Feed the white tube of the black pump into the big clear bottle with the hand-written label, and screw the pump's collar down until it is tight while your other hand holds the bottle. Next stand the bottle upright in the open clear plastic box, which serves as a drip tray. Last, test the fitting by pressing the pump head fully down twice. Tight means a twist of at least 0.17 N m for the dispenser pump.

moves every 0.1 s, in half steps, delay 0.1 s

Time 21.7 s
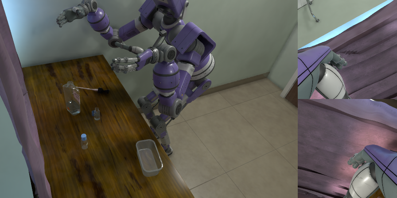C542 R420637534527483405408522469096t515488623i521606624m504606625r487607622e466703611 L484620441401485498498499600096t515512623i521394624m504394625r487393622e548701462

hold
R500498500
R506494495496498498500
R513486489490494497500e500500498
R520478482483490496500e500500498
R530468479479486492500e500500496
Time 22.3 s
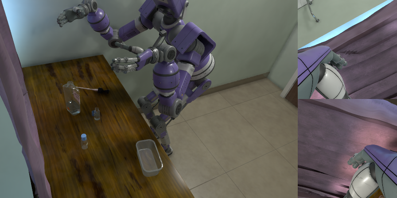C542 R422635532530478407409522465096t515488623i521606624m504606625r487607622e466703610 L484620441401485498498499600096t515512623i521394624m504394625r487393622e548701462

R540458476473482489500e499500492
R545450473466480485500e501500490
R552444475460474480500e501502488
R556440478455470474500e501502486
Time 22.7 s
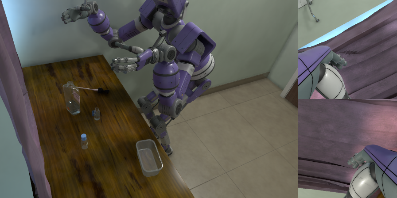C542 R431625527539455419417521449096t515488623i521606624m504606625r487607622e466703608 L484620441401485498498499600096t515512623i521394624m504394625r487393622e548701462

R557438484452466467500e501502486
R553438490452460461500e500500484
R548442497451456453500e500502484
R536450500450454447500e502502482
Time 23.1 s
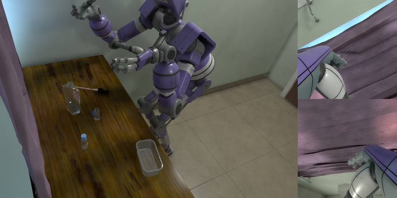C542 R442610526540422452439517422096t515488623i521606624m504606625r487607622e466703605 L484620441401485498498499600096t515512623i521394624m504394625r487393622e548701462

R524458504449450439500e502502482
R510472503453450432500e502502480
R496490496456450426500e502502480
R485510490460448420500e502502480
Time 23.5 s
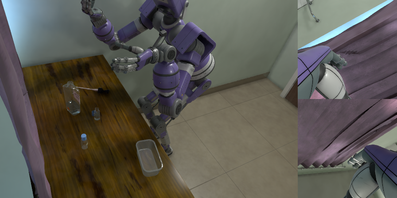C542 R445602528507400494478505403096t515488623i521606624m504606625r487607622e466703601 L484620441401485498498499600096t515512623i521394624m504394625r487393622e548701462

R471534477465448413500e504502481
R468556465469452411500e504502481
R473576457475458410500e502500482
R480600446482460407500e502500484
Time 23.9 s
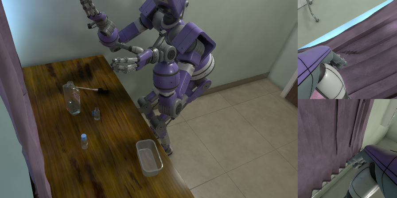C542 R437611523445417509511482402096t515488623i521606624m504606625r487607622e467704596 L484620441401485498498499600096t515512623i521394624m504394625r487393622e548701462

R492618441489466409500e502500484
R506632441495472408500e502500482
R521642448501478411500e502500484
R536648456507484417500e504500483
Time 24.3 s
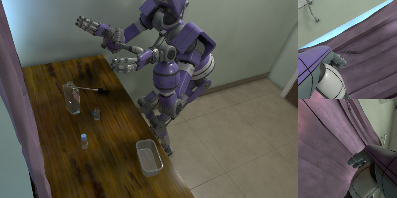C542 R435639510405470495515465408096t515488623i521606624m504606625r487607622e468704593 L484620441401485498498499600096t515512623i521394624m504394625r487393622e548701462

R547644469512492424500e502498484
R556638482517496430500e502498484
R562630494522500437500e503498486
R563618506523502445500e503498486
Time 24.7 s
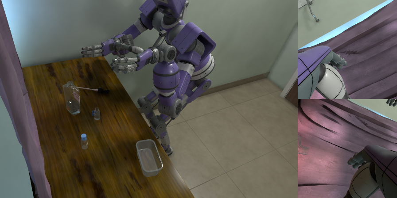C542 R446672504404525490503470405096t515488623i521606624m504606625r487607622e469704590 L484620441401485498498499600096t515512623i521394624m504394625r487393622e548701462

R560602516523506453500e503500488
R555586523522508462500e503500490
R551574527523508467500e503500490
R541558526520506476500e501500492
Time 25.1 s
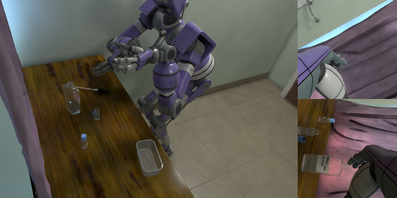C542 R459694508416554500491487401096t515488623i521606624m504606625r487607622e469704588 L484620441401485498498499600096t515512623i521394624m504394625r487393622e548701462

R531542523516506482500e501500494
R524530520513504487500e502500496
R515518512507502491500e502500496
R507510505504502496500e500500498
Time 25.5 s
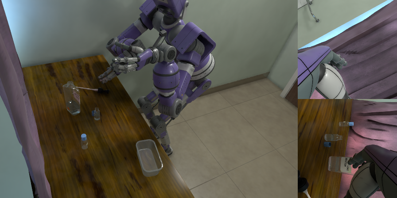C542 R466703513423563509487499401096t515488623i521606624m504606625r487607622e469704587 L484620441401485498498499600096t515512623i521394624m504394625r487393622e548701462

hold
hold
L498504500r500501500
L487522507497506492500t500496501i500505501m500505500r500505500
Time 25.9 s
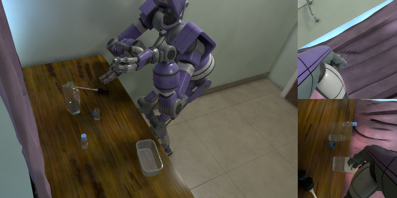C542 R466704513424564510486500401096t515488623i521606624m504606625r487607622e469704587 L484620441401485498498499600096t515512623i521394624m504394625r487393622e548701462

L472544517496512484500r500505500
L453568527493518475500t500496501i500505501m500505500r500505500
L439582534491524467500t500495501m500501500
L431592537490528463500t500490502i500505501m500501500
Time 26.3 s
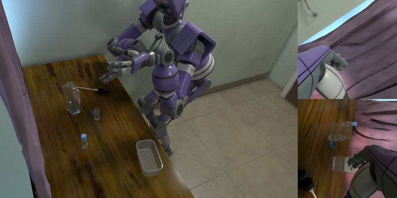C542 R466703513424564510486500401096t515488623i521606624m504606625r487607622e469704587 L476631445400499508508503600093t515508624i521400625m504399625r488399622e553704464

L433596537490528465500t500498500i500501500e526506499
L437602535491526467500t500496500i500502500m500502500e526508501
L443606532491522471500t500504499i500498499m500501500e521512506
R500500500 L449608529493520473500
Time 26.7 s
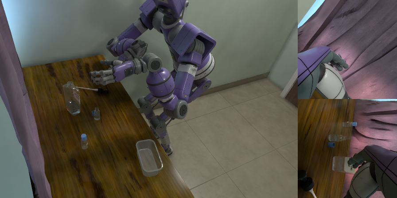C542 R466703513424564510486500401096t515488623i521606624m504606625r487607622e469704587 L462653454407525526528505596085t515502625i521403626m504400625r488400622e557706465

L453610527493518475500
L452614525493518475500i500499500
L454612525494518477500
L453612527494518477500
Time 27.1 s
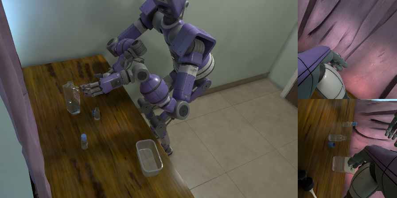C542 R466703513424564510486500401096t515488623i521606624m504606625r487607622e469704587 L452678460417543536542503591090t515505625i521401625m504400625r488400622e559710468

L456602525494516479500
L464582520494514483500
L475556515495510486500e490496499
L487528507
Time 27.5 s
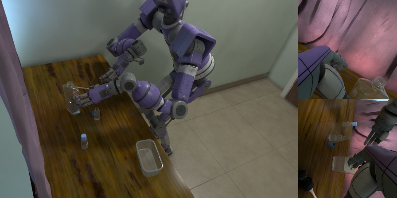C542 R466703513424564510486500401096t515488623i521606624m504606625r487607622e469704587 L444698465429556543552501585090t515505624i521401625m504400625r488400622e557710469

hold
hold
hold
R498524500t500505501i500495501m500494500r500494500 L490508505t500496500i500505500m500505500r500505500
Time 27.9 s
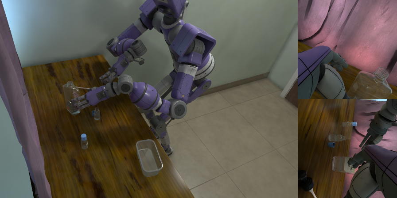C542 R466703513424564510486500401096t515488623i521606624m504606625r487607622e469704587 L443700465430557543553500585090t515505624i521401625m504400625r488400622e556710469

R498548500t500511501i500489501m500489500r500489500 L481516512500502500500t500492501i500505501m500502500
R494570501t500511501i500488501m500488500r500488500 L474522517t500499500i500502500m500502500r500501500
R490582501t500513500i500488500m500488500r500488500 L470524519t500498500i500502500m500501500r500501500
R482580504t500512500i500489500m500488500r500488500 L468526521t500489501i500507501m500505500r500501500
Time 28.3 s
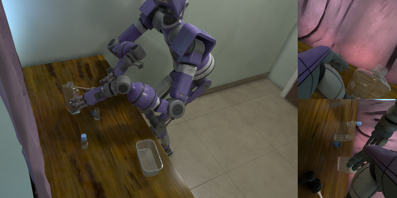C542 R465715513424564511486500401080t515499624i521593626m504595625r488595622e472709594 L439704468431557544554500584082t515501625i521405626m504403625r488403622e553712472

R474566505t500512500i500489500m500488500r500488500e502506538 L468526519500502500500t500499500i500501500m500501500
R474550505t500504500i500499500m500499500r500494500 L473522515t500492500i500504500m500503500
R476540504t500513499i500494499m500497499r500495500 L477520514t500506499i500497499m500499500
R482532504t500503500i500496500m500496500 L483516512
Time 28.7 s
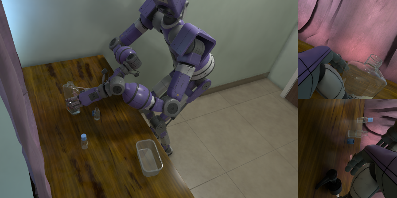C542 R460728514424564511486500401059t515511624i521584626m504585625r488582622e473710601 L433709472431557545555500584071t515494625i521410626m504407625r488405622e548713476

R484522504t500506500i500496500m500496500 L485512510m500499500
R492512501t501515497i500490499m500493499
Rt500498500i500499500m500499500 Li500499500
R500502500i500502500 L500500500
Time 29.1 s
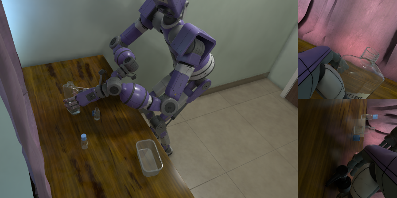C542 R458732514424564510486500401037t516524623i521574625m504578624r488580622e473710603 L430711473431557545555500584079t515500625i521406625m504406625r488405622e547713477

hold
hold
Rt500506500i500494500m500495500r500495500 Lt500496500i500505500m500505500r500505500
Rt500512500i500488500m500489500r500489500 Lt500490500i500511500m500511500r500511500
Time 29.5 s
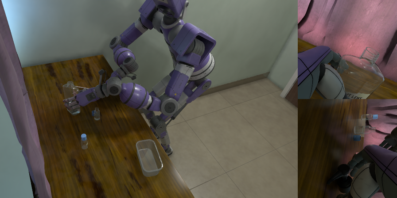C542 R458732514424564510486500401049t515515624i521579625m504579625r488580622e473710603 L430711474431557545555500584080t515500625i521406625m504406625r488405622e547713477

Rt500512500i500488500m500488500r500488500 Lt500489500i500512500m500512500r500512500
Rt500511500i500490500m500489500r500489500 Lt500490500i500512500m500512500r500512500
Rt500504499i500498500m500500499r500495500 Lt500490500i500512500m500512500r500512500
Rt502515495i500492497m500500498 Lt500490500i500507500m500507500r500510500
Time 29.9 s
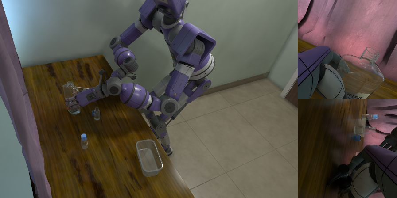C542 R458732514424564510486500401027t515525625i521568626m504567626r488566622e473710603 L430711474431557545555500584053t515488625i521421625m504420625r488420622e547713477

Rt503526491i499486495m500497498 Lt500503500i500505500m500499500r500500499
Rt503525491i499484495m500494498 Lt500491499i500504499m500502499r500501500
Rt503525491i499481494m500492498r500498500 Lt501479496i500509498m500505498r500502500
Ri499480494m500492498 Lt502468493i499515497m500509498r500504500
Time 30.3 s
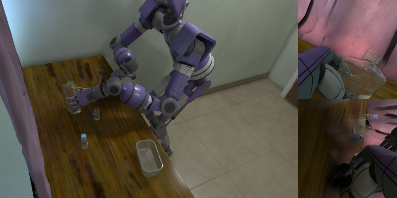C542 R458732514424564510486500401025t515529623i521569625m504568624r488565622e473710603 L430711474431557545555500584048t515488625i521425625m504423625r488423622e547713477

Lt501471493r500505499
Rt503523492i499482494 Lt501469493i499519496m500512498
Rt502517495i500486496m501496499 Lt501470493i500519496
hold
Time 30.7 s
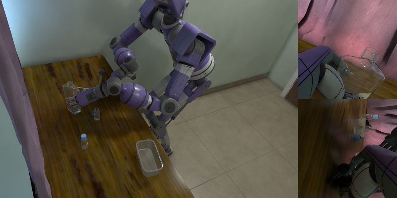C542 R458732514424564510486500401025t515528624i521568625m503567624r488563622e473710603 L430711474431557545555500584045t516485624i520426625m504425625r487425621e547713477

Li500517496
R500488500 L506494503500504500500t500471493i500516496m501509497
R500462500 L521482510500512500500
R502434496502498496500 L538470516500520500500t500473494i500515497m501509498
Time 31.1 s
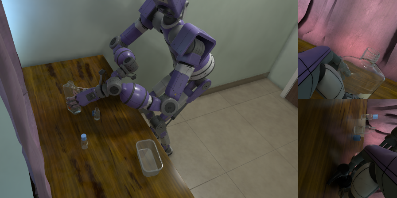C542 R458730514424564510486500401025t515528624i522568625m504567624r488563622e472709602 L431711474432557546556500583045t516485625i521426625m504425625r487425621e548713476

R503406494503498488500e470468465 L553462523500528500500m500509498
R503392490504496477500t502519494i499485496m500495498e465458453 L559468528500534500500t500472494
R503386486503492470500t503522493i499483495m500494498e466452445 L561480530502538500500
R504384483504490461500t503525492i498482495m500493498 L564490532502540500500
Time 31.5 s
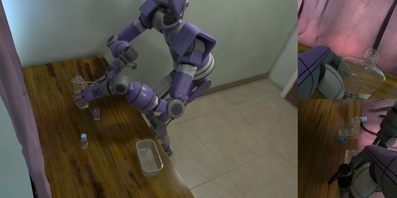C542 R458710513432573510489503401025t515528624i522568625m504567624r488563622e465701593 L443704480443558559572501569045t516486625i521426625m504425625r487425621e558708467

R504388481506488459500t503526491i498481494e467434435 L564494532500538500500
R504386481506488457500e456408444 L566498531500538500500
R506386481505488455500e450388461 L564498532500538500500
R506388481505488455500e455380472 L562502532502538500500t500473494
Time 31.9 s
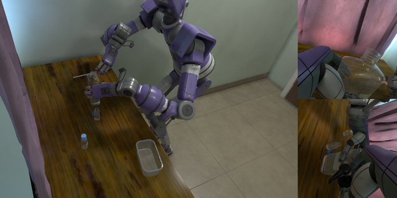C542 R460687509456589508500509400024t515528624i521568625m504567625r488563622e457683581 L457703487462558572588500547045t516486625i521426625m504425625r487425621e568704461

R506386479505488453500e464376482 L557506530502536500500
R506392479505488453500e476384486 L545514524500528500500
R506400479505486451500e487392489 L523524512500516500500
R504412479505486451500t503523492i500482494m501494498e497406488 L508534503
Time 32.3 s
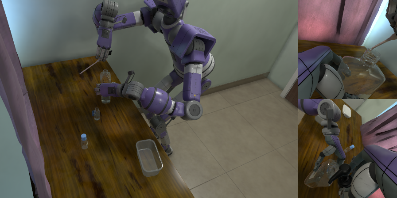C542 R463663505487599509512511401024t515528624i521568625m504567625r488563622e451658578 L468705493479558579597501526045t516486624i521426625m504425625r487425621e574702460

R504420477505488449500t502518495i500485496m501495499e505416485 L502534502
R504432477505488451500e512432479 L500524500
R504442477505486451500t503521493i499484495m500494498e517440472 L500512500
R504450477505488451500t503523493i499483495e521450466
